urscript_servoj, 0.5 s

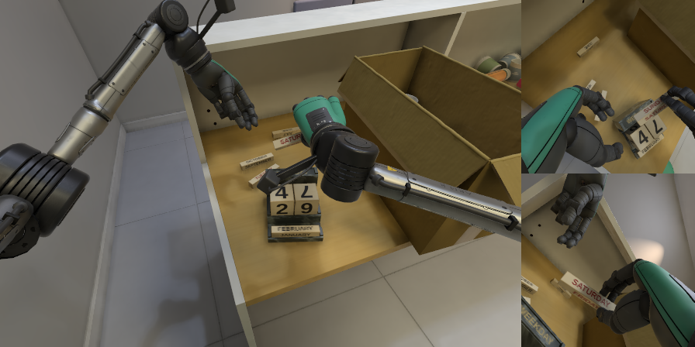R joints 82 26 -81 108 0 -65 59, 611 58 193, 68 1 -73, 64 47 61, 13, tips 15 31 124, 23 59 125, 6 59 125, -10 42 56, -22 42 51. L joints 78 35 -37 68 79 -99 40, 605 191 205, -48 -55 -69, -84 5 54, 42, tips 15 -18 124, 24 -75 125, 6 -75 125, -10 -40 66, -21 -39 60. Torso joints 181. Base. Head 16 31. Camera 176 25 481, 70 23 -68, 27 -96 -5
servoj([1.4287, 0.4543, -1.4096, 1.8855, -0.0059, -1.1306, 1.0281]) # right
rq_move(221) # right
set_thumb([0.015, 0.031, 0.124]) # right
set_index([0.023, 0.059, 0.125]) # right
set_middle([0.006, 0.059, 0.125]) # right
set_ring([-0.010, 0.042, 0.056]) # right
set_little([-0.022, 0.042, 0.051]) # right
servoj([1.3638, 0.6089, -0.6447, 1.1876, 1.3830, -1.7239, 0.7045]) # left
rq_move(144) # left
set_thumb([0.015, -0.018, 0.124]) # left
set_index([0.024, -0.075, 0.125]) # left
set_middle([0.006, -0.075, 0.125]) # left
set_ring([-0.010, -0.040, 0.066]) # left
set_little([-0.021, -0.039, 0.060]) # left
set_torso([0.181])
set_base([0.000, 0.000, 0.0000])
set_head([0.2742, 0.5490])

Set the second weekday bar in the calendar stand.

servoj([1.4210, 0.3840, -1.3111, 1.7775, 0.3570, -1.2305, 1.0312]) # right
rq_move(255) # right
set_thumb([0.016, 0.050, 0.118]) # right
set_index([0.022, 0.051, 0.121]) # right
set_middle([0.005, 0.049, 0.120]) # right
set_ring([-0.010, 0.043, 0.056]) # right
set_little([-0.021, 0.042, 0.051]) # right
servoj([1.1047, 0.8750, -0.5150, 1.3891, 1.4958, -1.7015, 0.6022]) # left
set_index([0.024, -0.074, 0.125]) # left
set_ring([-0.010, -0.040, 0.065]) # left
set_little([-0.021, -0.039, 0.059]) # left
set_base([0.000, 0.000, 0.0002])
